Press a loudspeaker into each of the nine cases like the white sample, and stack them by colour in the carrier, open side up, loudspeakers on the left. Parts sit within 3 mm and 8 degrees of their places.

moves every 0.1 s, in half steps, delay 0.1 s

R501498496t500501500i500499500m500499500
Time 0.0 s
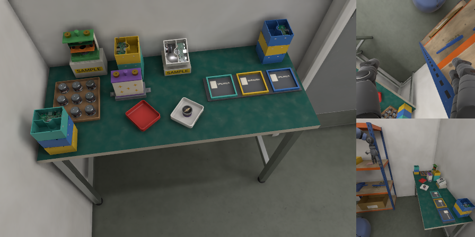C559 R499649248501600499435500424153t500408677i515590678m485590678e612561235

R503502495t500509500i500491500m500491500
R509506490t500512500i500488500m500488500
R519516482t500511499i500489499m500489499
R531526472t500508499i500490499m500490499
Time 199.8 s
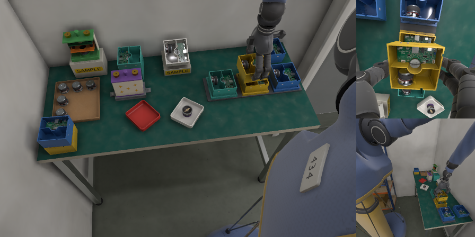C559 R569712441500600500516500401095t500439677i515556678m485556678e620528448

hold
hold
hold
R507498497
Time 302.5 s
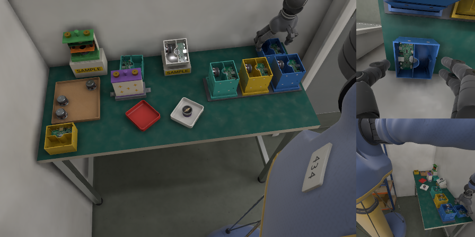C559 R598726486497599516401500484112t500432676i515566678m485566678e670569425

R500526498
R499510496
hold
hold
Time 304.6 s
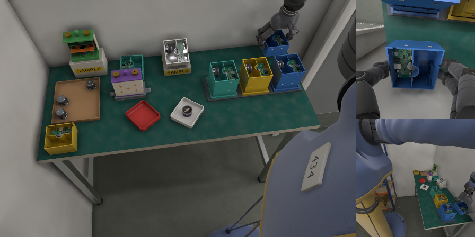C559 R598717485497599515402500482092t500440677i515554678m485554678e672567423

R467406447497462495500e512460484
R456410432495450495500e507456489
R449418418493440494500e499460496
R443424409493434494500e494464501
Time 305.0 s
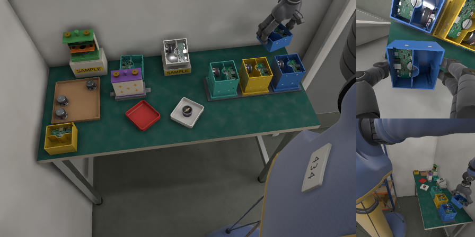C559 R591699473496599512412502453093t500440677i515554678m485555678e676558418

R439436401493428496500e493470503
R436450399493424496500e489478510
R435464394494422499500e484486515
R433482392494420501500e474494525
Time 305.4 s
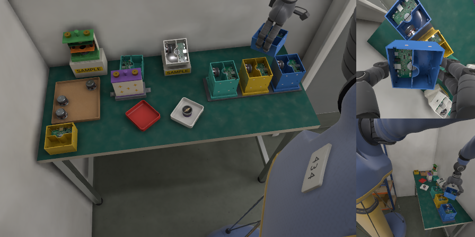C559 R579686452495600506447502415093t500440677i515554678m485555678e676550417

R434498390494418501500e465506535
R433518392493418503500e459516544
R435534392495422503500e451520552
R438550397495426505500e439526560
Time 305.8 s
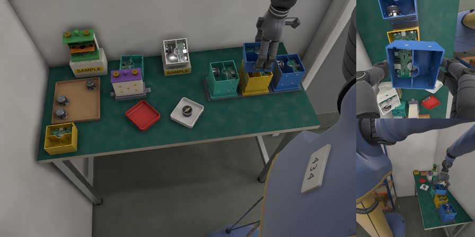C559 R566688430493600499503499400093t500440677i515554678m485555678e669551424

R441562402497428505500e430536564
R445572409496432507500e421542564
R450578416496438507500e413544564
R459586429498448508500e412540559
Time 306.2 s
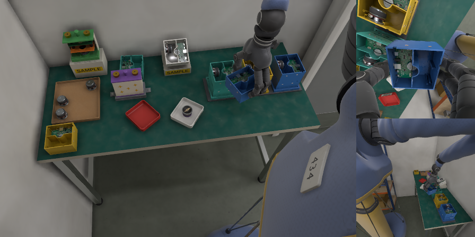C559 R554702410491599492553498415093t500440677i515554678m485555678e654558437

R467590441499460506500e407540556
R479590460499474504500e418536544
R487586476499484504500
R498572491
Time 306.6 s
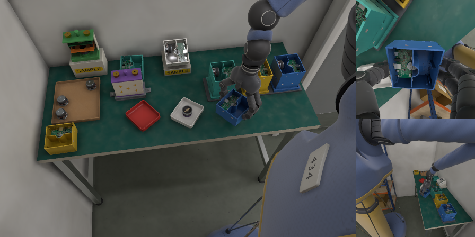C559 R548722399491599489573499432093t500440677i515554678m485555678e633567450

R503556497
R502534499
R502518499500500500500e477502509
R500506498
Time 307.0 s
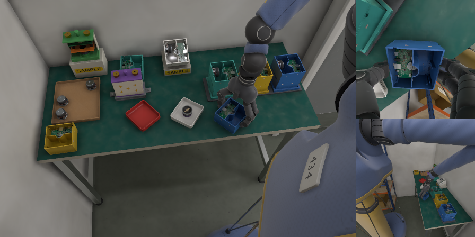C559 R548733398490599488574500433093t500440677i515554678m485555678e622571454

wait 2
Rt500506500i500495500m500496500
R500498498t500499500i500499500m500499500
Rt500499500i500502500m500502500
R500494498t500498500i500503500m500503500
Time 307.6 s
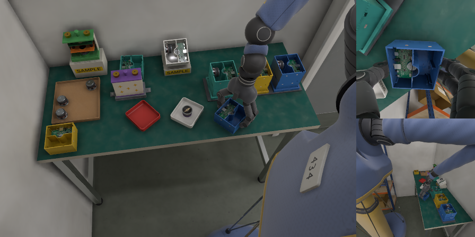C559 R548733398490599488575500433094t500439676i515555678m485555678e620571455

R502486499t500497500i500504500m500504500
R500476498t500493500i500509500m500509500
R500462498t500494500i500509500m500509500
R499452498t500497500i500507500
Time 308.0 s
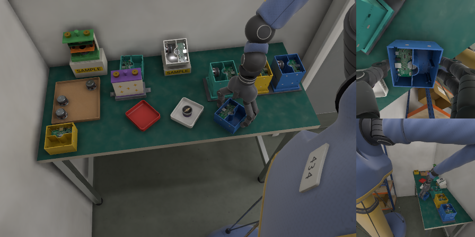C559 R548731398490599488575500433103t500435677i515560678m485560678e622570454

R500456498
R499468496
R500484498
hold
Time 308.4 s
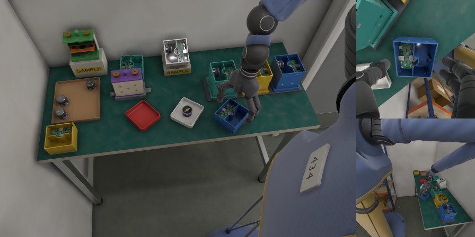C559 R548723398490599488575500433112t500432677i515566678m485566678e628567452

hold
hold
hold
R501496496
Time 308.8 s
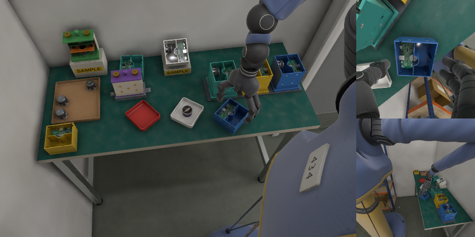C559 R547722398490599488575500433112t500432677i515566678m485566678e628566452

hold
R503496497
hold
hold
R501498496
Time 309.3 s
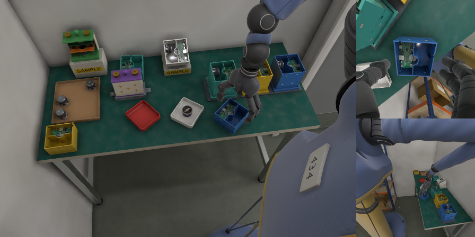C559 R548722398490599488575500433112t500432677i515566678m485566678e629566452

hold
R494494499500502500500t500513500i500492500m500492500
R484486500500508498500t500516500i500489500m500489500
R463474501499518498500i500488500m500488500
R437462504497530495500t500505500i500488500m500488500
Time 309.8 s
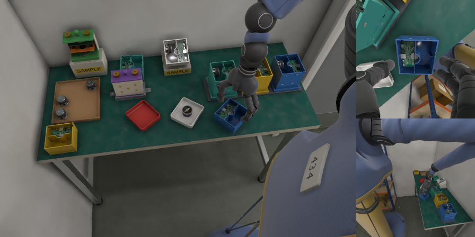C559 R545721398490599489572499430091t500444677i515558678m485558678e628567452

R414450506497542493500i500488500m500488500
R395442510497550493500t500502500i500488500m500488500
R384440512497556493500t500506500i500488500m500488500
R382442511498558491500t500511500i500488500m500488500
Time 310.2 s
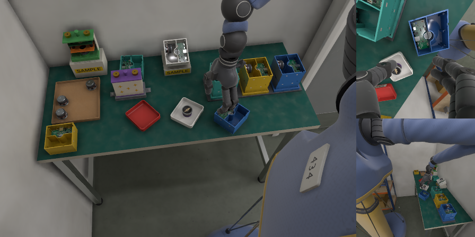C559 R526710400491599489546495411074t500448677i515544678m485544678e618570455

R380446511498558491500t500512500i500488500m500488500
R378452512498560491500t500512500i500495500m500495500
R376458512497562493500i500499500m500499500e393514520
R376464512499562494500t500503499i500496499m500496499
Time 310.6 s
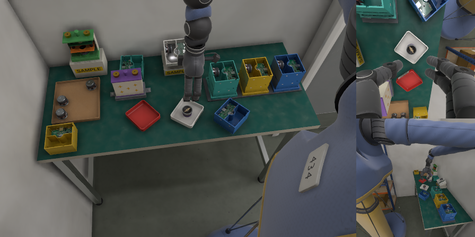C559 R501700403493599491505491401049t500462677i515533678m485533678e598576460

R367466514499566494500t500503500i500497500m500497500
R365472513498566491500t500503500i500498500m500498500
R372482513499564494500t500508499i500496499m500496499
R372488513501564494500t500501500i500499500m500499500e381508492
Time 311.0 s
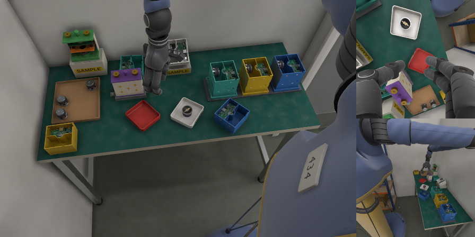C559 R474694406495600492459491409042t500466676i515530678m485530678e572578462

R374496513501566494500t500501500i500501500m500501500e381504488
R374502513501566496500
R374510513501564496500
R374514513501562496500
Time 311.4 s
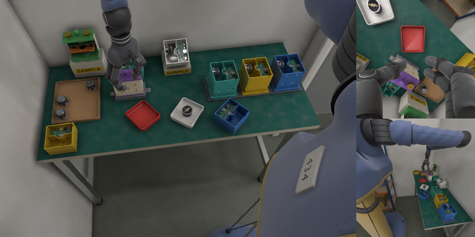C559 R446694409496600494421494438040t500468676i515530678m485530678e546580460

R374524513503562497500e385524463
R378530512502562499500e392522460
R378536512502562499500
R382544513504562499500
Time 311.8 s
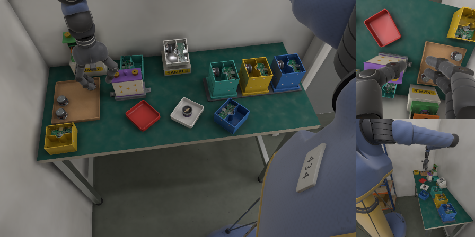C559 R420700412498600496402497479040t500468676i515531678m485531678e522583452

R382546513504560499500
R384552514504558499500e397538433
R388556515504556501500
R392560514504554501500
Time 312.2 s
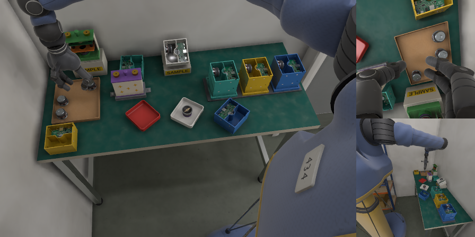C559 R394711415500600497403501523040t500468676i515531678m485531678e499591439

R407560511504548501500
R426552507506538501500
R451540507506526501500
R474526504503514503500
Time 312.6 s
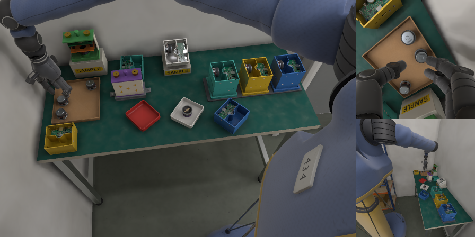C559 R375723417501600499415502553040t500468676i515531678m485531678e479600422

R493514503503506503500
hold
hold
hold
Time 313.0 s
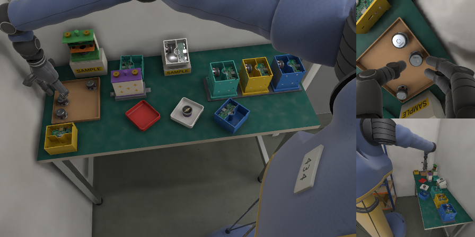C559 R373726417500600500417500556040t500468676i515531678m485531678e476603417

R500498498
hold
hold
hold
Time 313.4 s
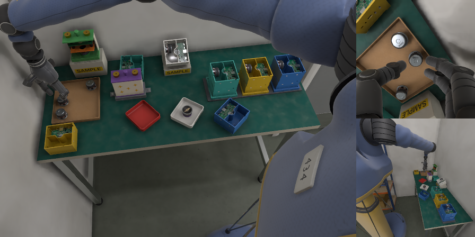C559 R373726417500600500417500556040t500468676i515531678m485531678e476603417

hold
R504496499
R504496499
hold
hold
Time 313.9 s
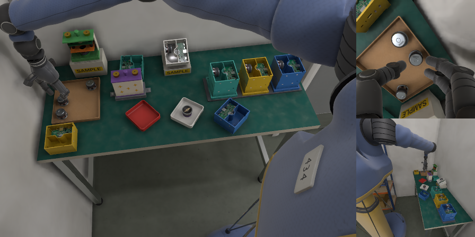C559 R373726418500600500417500556040t500468676i515531678m485531678e476603417

R503504497
R503516495
R501530494
R501534494
R503530495e485518476
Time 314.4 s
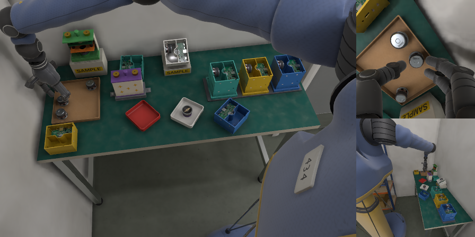C559 R373730417500600500417500556040t500468676i515531678m485531678e476605416

R503520497
hold
hold
hold
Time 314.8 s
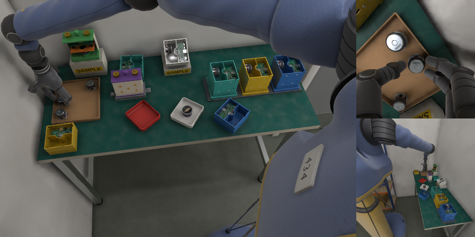C559 R373735417500600500417500556040t500468676i515530677m485531678e475607414

Ri500500501
Rt500503500i500497500m500496500
Rt500510500i500490500m500490500
Rt500502500i500498500m500498500
R503498497t500505499i500496499m500496499
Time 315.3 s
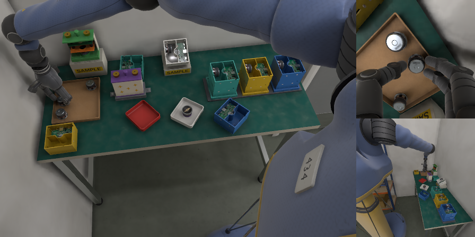C559 R373735417500600500417500556033t500472676i515527678m485527678e475607414

Rt500508497i500495498m500495498
Rm500494498
R502494499t500508497i500493498m500493498
R503486497t500508498
R505474495500496500500
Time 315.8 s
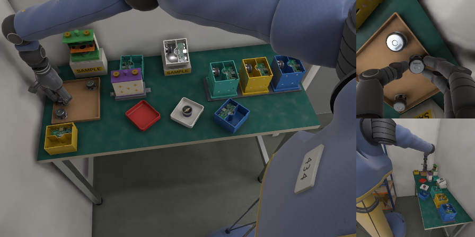C559 R373735417500600500417500556029t500474676i515526677m485526677e475607414

R515462487500482500500
R529456480500466500500
R549460468500444500500
R562466457499426498500e537468542
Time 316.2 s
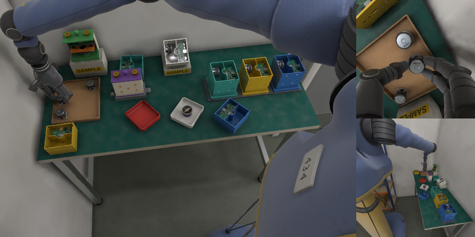C559 R376729415500600500411499545029t500474676i515526677m485525677e479603420

R572474449499412498500e535466541
R574482446499406498500e536468537
R577492444500404498500e535476533
R579498445500402498500e530478528
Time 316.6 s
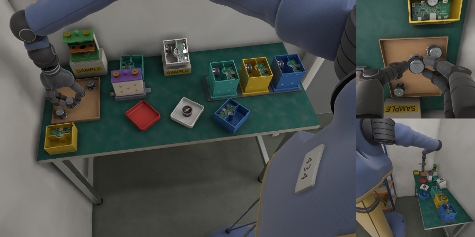C559 R390724406499600500401499487029t500474676i515526677m485525677e488595430

R578504447499402498500e526484522
R576508446499402498500e524484520
R578514447499402498500e523488518
R577518444500404498500e516492512
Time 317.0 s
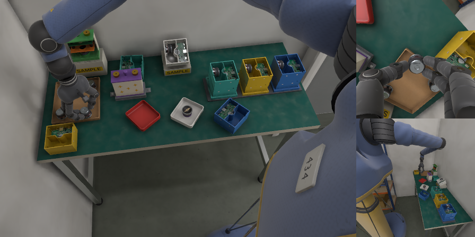C559 R406725395499600500434500425029t500474676i515526677m485525677e495590436

R572524449500410498500e509496506
R564532454500420498500
R549534464499438498500
R535532475499458498500
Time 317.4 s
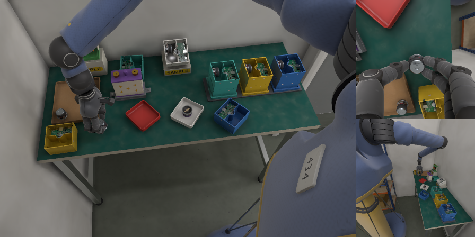C559 R421730385500600501494501400029t500474676i515526677m485525677e498589439

R517524488500478500500
R508514494500492500500
R503504497
hold
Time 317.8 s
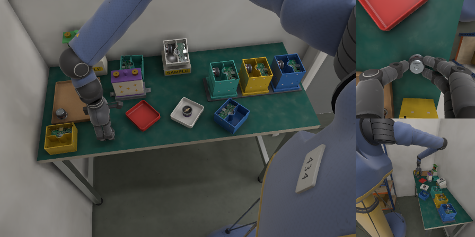C559 R426736382500600500514500401029t500474676i515525677m485525677e498591438

hold
Rt500504499i500497500m500497500
Rt500500501i500500501m500499500
R503498497t500499500i500502500m500502500
R500496498t500498500i500503500m500503500
R500488498t500497499i500504499m500504499
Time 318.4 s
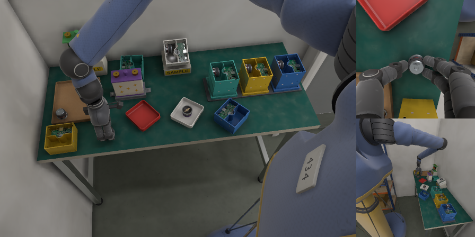C559 R426736382500600500514500401031t500472677i515526678m485526678e498591438

R500482498501502502500t500493500i500506500m500506500
R501474494502504509500
R504468493503508515500i500504501m500504501
R504470491507514524500t500498500
